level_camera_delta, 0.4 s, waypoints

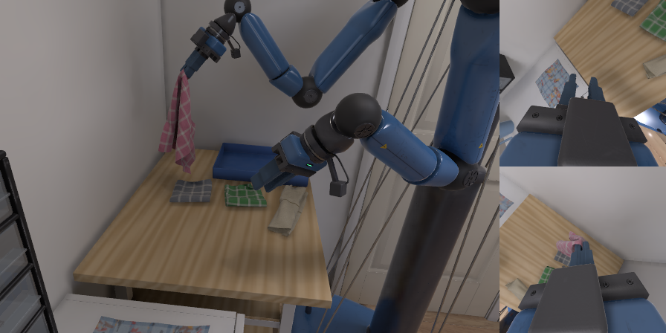R -168 184 967, -61 78 -15, -58 -31 75, 2. L 48 319 580, -63 74 23, 70 42 57, 26. Base. Camera 583, 3 44 90, 100 -6 0

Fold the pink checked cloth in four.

R511500463485518493502 L497505515515496501500 B500500500
